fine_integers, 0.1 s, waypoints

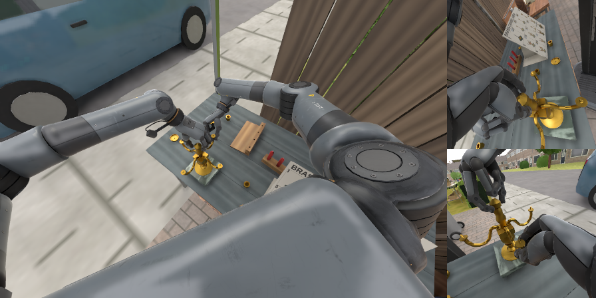R 512 -143 162, -68 18 -71, 25 97 1, 3, tips 17 37 123, 24 55 124, 6 59 123, -14 43 56. L 448 -53 240, 0 1 -100, 52 85 1, 32, tips 18 -23 124, 26 -71 125, 6 -71 125, -13 -42 58. Base. Head -23 59. Camera 112 -26 750, 47 -20 -86, -39 -92 0
51196,-14301,16160,-2883,-23484,-1302,331,1685,3716,12317,2422,5499,12392,560,5895,12332,-1356,4282,5606,44827,-5341,24014,8530,30230,163,3190,1791,-2258,12381,2573,-7120,12474,560,-7076,12499,-1343,-4188,5847,0,0,0,-4000,10322

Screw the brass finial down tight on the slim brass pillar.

51244,-14343,16136,-2978,-23468,-1330,0,1705,4804,11920,2422,5200,12294,560,5133,11984,-1340,4238,5643,44841,-5414,24027,5719,30894,32,3503,1747,-2051,12382,2550,-7271,12471,560,-7211,12495,-1356,-4043,6328,0,0,-5,-3965,10326
